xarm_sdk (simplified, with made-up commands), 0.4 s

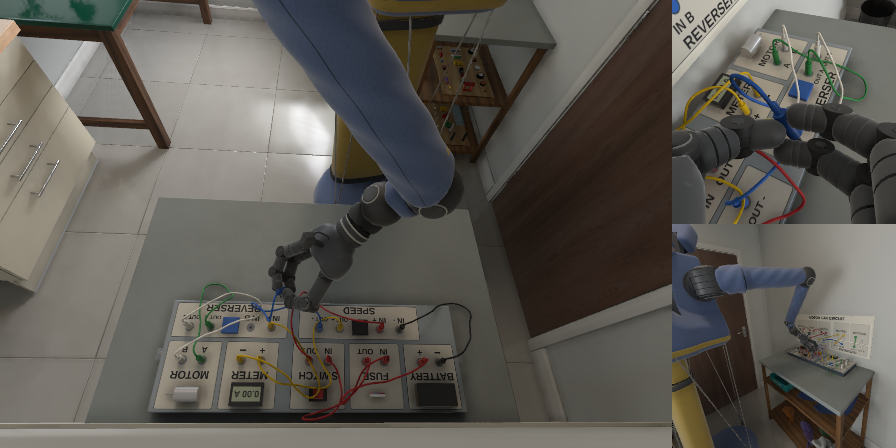R 731 -490 152, 25 -73 -64, -97 -18 -16, 0, tips 0 -10 159, 15 11 161, -15 3 157. Base. Camera 961 -481 793, -49 17 -86, 21 97 8
arm.set_servo_cartesian([730.8, -489.9, 152.4, -165.6, -48.5, -90.2])
arm.set_gripper_position(0)
arm.move_thumb(0.0, -10.2, 158.9)
arm.move_index(15.2, 10.9, 160.8)
arm.move_middle(-15.2, 2.7, 157.2)
base.move(0.0, 0.0, 0.0)

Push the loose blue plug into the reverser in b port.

arm.set_servo_cartesian([719.6, -516.6, 135.8, -166.2, -48.5, -90.2])
arm.set_gripper_position(1)
arm.move_thumb(0.0, -2.1, 154.0)
arm.move_index(15.2, -1.5, 153.8)
arm.move_middle(-15.2, 1.0, 156.3)
base.move(0.0, -0.1, -0.1)
